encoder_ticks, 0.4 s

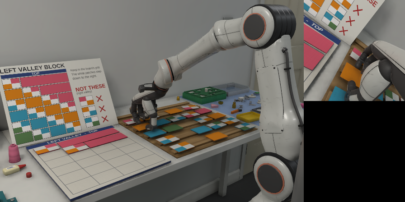R joints 4 10 110 -4 28 -12, 666 -20 12, -2 -1 -100, 100 -3 -2, 26, tips 23 33 156, 24 97 156, 9 62 101, -14 57 90, -30 56 81. Torso joints 316. Base. Camera -243 666 479, 75 -60 -30, -62 -78 2
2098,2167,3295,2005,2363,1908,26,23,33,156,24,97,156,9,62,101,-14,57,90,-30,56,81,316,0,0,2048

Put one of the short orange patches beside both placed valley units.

2089,2151,3287,1982,2388,1922,11,23,36,154,24,94,155,9,62,94,-14,58,84,-30,58,76,316,0,0,2048
